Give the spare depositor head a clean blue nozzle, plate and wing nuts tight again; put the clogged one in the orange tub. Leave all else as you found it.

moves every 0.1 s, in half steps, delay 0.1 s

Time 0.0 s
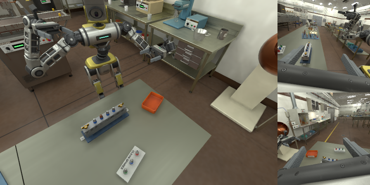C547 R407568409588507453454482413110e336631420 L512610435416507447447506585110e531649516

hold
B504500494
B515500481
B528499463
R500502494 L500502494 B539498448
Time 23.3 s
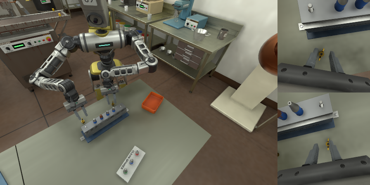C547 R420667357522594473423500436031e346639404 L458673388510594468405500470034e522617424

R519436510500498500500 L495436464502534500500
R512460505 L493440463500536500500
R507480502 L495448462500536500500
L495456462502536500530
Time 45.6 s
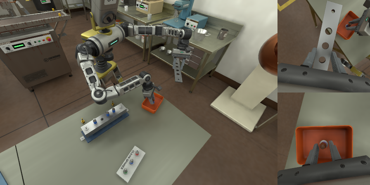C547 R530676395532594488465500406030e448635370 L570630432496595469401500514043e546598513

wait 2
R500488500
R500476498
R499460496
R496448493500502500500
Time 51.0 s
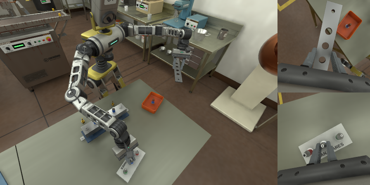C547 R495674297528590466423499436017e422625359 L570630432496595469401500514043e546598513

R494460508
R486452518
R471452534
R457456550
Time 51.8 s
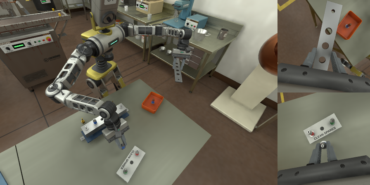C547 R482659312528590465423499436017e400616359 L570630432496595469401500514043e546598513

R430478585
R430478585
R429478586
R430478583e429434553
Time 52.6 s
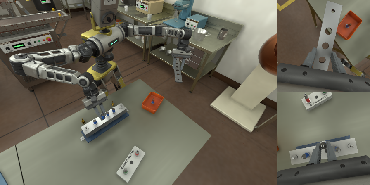C547 R453650348528590466424499435017e367588377 L570630432496595469401500514043e546598513

R489496513
hold
hold
hold
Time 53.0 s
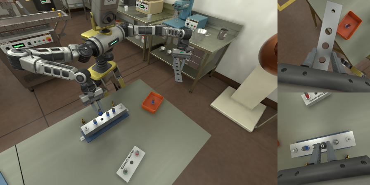C547 R449649352528590466424500435017e364586381 L570630432496595469401500514043e546598513

B500500499
R502500501 L500498498 B500500498
L499498496 B500500497
R504498501 L497498495500502500500 B500500495
R506498500500498500500 L497498495 B500500494
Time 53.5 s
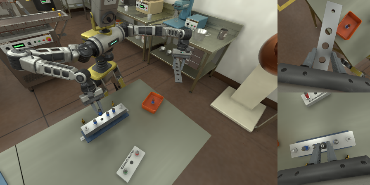C547 R449649352528590466423500436017e363586381 L569630431496595469401500515043e546598512

R508500500 L497498495 B500500493
R511500501500498500500 L499498496 B500500492
R513500501500496500500 L499498496 B500500490
R515500501 L497498495500502500500 B500500489
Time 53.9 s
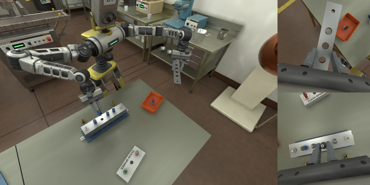C547 R448649351528590466423500436017e362587381 L567630427495595469402500518043e546598509

R517500502500496500500 L497498495 B500500488
R519498503 L497498495 B500500487
R521498503498496499500 B500500486
R523500502500494498500 L497498497500502500500 B500500484
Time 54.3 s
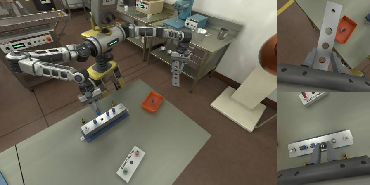C547 R447649351527590466422500437017e361590380 L565630421493595470402500522043e546598503

R526500504500494500500 L497498495 B500500483
R528500503500494500500 L497498495 B500500483
R530500503500494500500 L499498496 B500500482
R532500504500494500500 L500498498 B500500481
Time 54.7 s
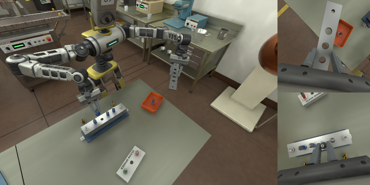C547 R446649351528590465422500438017e359594379 L561630413491595470404500528043e547597496

R534500504500492500500 L497498497500502500500 B500500480
R534500504500492500500 L497498497 B500500479
R536498503500492500500 L497498497 B500500478
R538498503500492500500 B500500478
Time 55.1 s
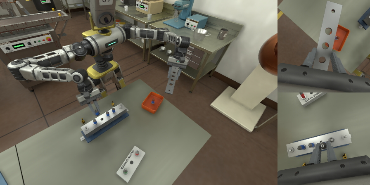C547 R445649351527590465421500438017e358600378 L556630405489595471406500535043e547597489

R540500504500492500500 L500500498 B500500478
R540500504500492500500 L500500498 B500500477
R540500504500490498500 L498498499 B500500476
R543498506500490498500 L498498499498502500500 B500500476
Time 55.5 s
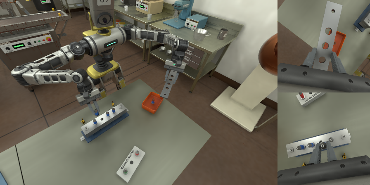C547 R444649351527590465421500439017e358608377 L550630396487595472409500541043e547597480

R543498506498492500500 B500500476
R545500505500492500500 L500498500500500500500 B500500476
R544500503500490500500 B500500476
R544500503500490500500 B500500476
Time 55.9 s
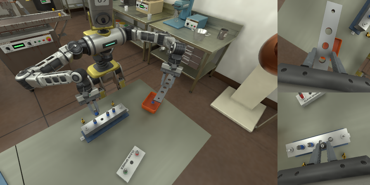C547 R444649351527590465421500439017e359615377 L542630387485595473413500548043e546597472

R545500505500490500500 L500498500 B500500475
R545500505500490500500 B500500475
R545498505500490500500 B500500476
R545498505500490500500 B500500477
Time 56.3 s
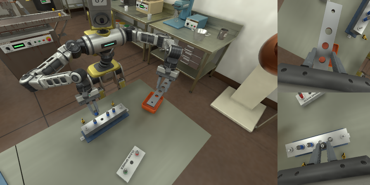C547 R444649351527590465421500439017e360620378 L534630379483595474416500555043e544597463

R545500505500490498500 B500500477
R545500505500490498500 L500500502 B500500477
R542498504500492500500 B500500477
R540498504500492500500 L502498501 B500500477
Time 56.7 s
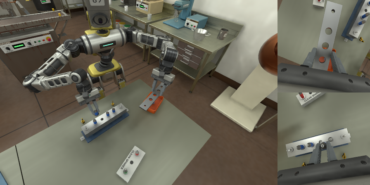C547 R444649351527590465421500438017e362623380 L527630372481595475421500561043e543597455

R541500506500490500500 L502498501 B500500478
R542500504500490500500 B500500479
R542500504498492500500 L503498503 B500500480
R538500505498492500500 L503498503500498500500 B500500481
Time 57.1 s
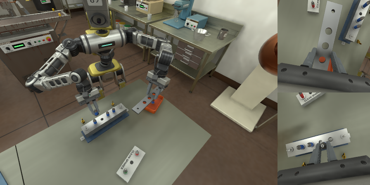C547 R444649351527590465421500438017e363625381 L519630366479595477425500566043e541597448

R536498505500492498500 L503498503 B500500482
R536498503500492498500 L503498503 B500500482
R534500504500492500500 B500500483
R532500504500494500500 L502498501 B500500484
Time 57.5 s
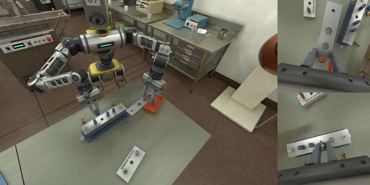C547 R445649351527589465422500438017e364626383 L513630362478595478428500570043e539597442

R530500503500494500500 L505498503 B500500486
R530498503500494500500 L505498503500498500500 B500500487
R528498503500494500500 L505498503 B500500488
R524500504500494500500 L505498503 B500500488
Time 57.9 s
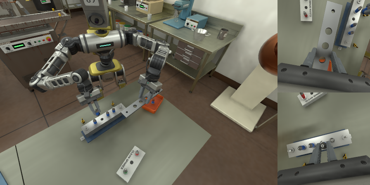C547 R446649351527590465422500438017e365626384 L508630359478595479431500572043e538597438

R521500503500494500500 L505498503 B500500490
R521500501500496500500 L503498503498498500500 B500500491
R519498503500496500500 L505498503 B500500493
R517498502 L505498503 B500500494
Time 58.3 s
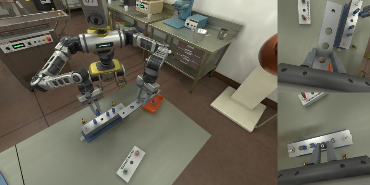C547 R447649351527590466422500437017e366627385 L505630357477595479433500574043e537598436

R515500502500498500500 L505498505 B500500495
R511500503500496500500 L505500505 B500500496
R509500502 L505500503500498500500
R506500500 L505498503
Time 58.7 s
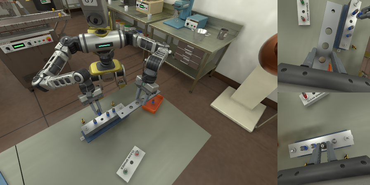C547 R448649351528590466423499436017e367627385 L504630357477595479434500575043e537598435

R506500500 L505498503500498500500
L503498503
L500498502
hold
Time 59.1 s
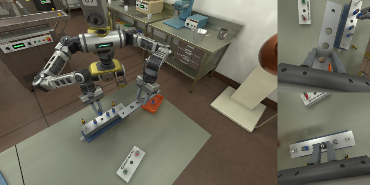C547 R449649351528590466423500436017e369627385 L505630358477595479433500574043e538598436

hold
R500506500
R500514500
R500522500
R502528500
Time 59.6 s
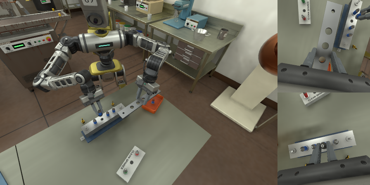C547 R449651351528590466423500436017e368627385 L505630358477595479433500574043e538598436

R502532501
R500532502
R500528500
R500522500
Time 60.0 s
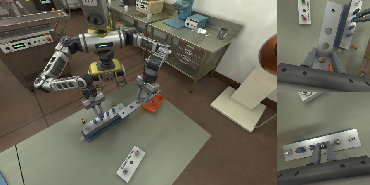C547 R449658351528590466423500436017e367630386 L505630358477595479433500574043e538598436

R500518500
R498514500
R498510500
R500508500
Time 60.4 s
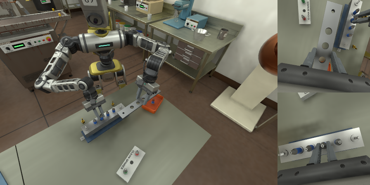C547 R449662351528590466423499436017e367632387 L505630358477595479433500574043e538598436

hold
hold
R500502502500500500514
hold
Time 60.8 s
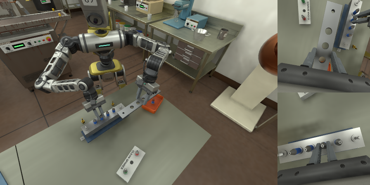C547 R449662351528590466423500436022e367632388 L505630358477595479433500574043e538598436

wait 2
R500498500 L498498500
R500488500 L490502500
R500476500 L475506500
R498462500 L456514497
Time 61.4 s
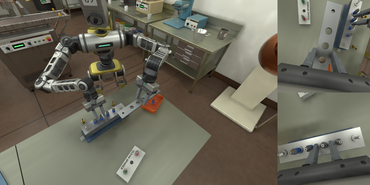C547 R449662351528590466423499436031e367632387 L504630358477595478433500574043e538598435

R492452500 L437522495500502500500
R476454502502502501500 L419528495
R458468506505504503500 L408532496500502500500
R442498508505506503500 L404536495500502500500
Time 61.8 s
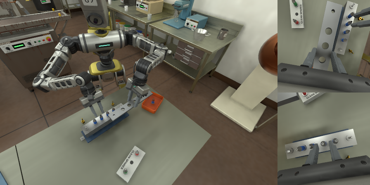C547 R447652352527590466423500437031e366628386 L491635357477595479433500575043e533600432

R430530509505506505503 L404540495
R426556510507506504500 L406542495500502500500
R429570512507508504500 L408540494
R436570510505506505500 L419538495500502500500
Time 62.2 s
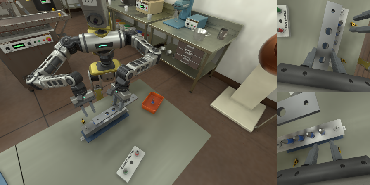C547 R433657354523592469420500440034e354629391 L470644356477595479434500575043e523604425

R446560507505504503500 L433532496
R462542505502504501500 L454522497
R476526504502504501500 L471514499500502502500
R490512502 L488504501
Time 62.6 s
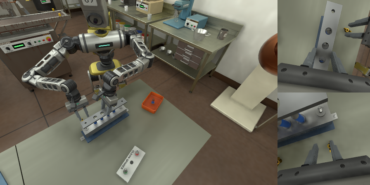C547 R421670355520594471418500443034e344631398 L455651355477595480435500576043e513607421

R498504500
R500500500
L500498500
hold
L500502500
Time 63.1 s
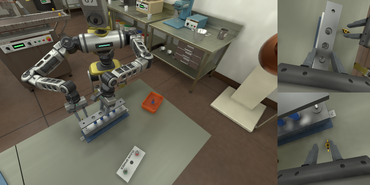C547 R419672356519594472417500444034e343631399 L453652355476595480436500576043e512607421

L500506500
L500512500
L500518500
L502526500
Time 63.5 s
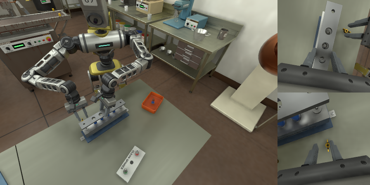C547 R419672356519594472417500444034e343631399 L453654355476595480436500576043e512608421

L502530500
L500528500
L500524500
L500518500
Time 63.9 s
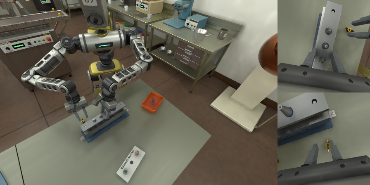C547 R419672356519594472417500444034e343631399 L453661355476595480436500576043e512611421

L500512500
L500506500
L500504500
hold
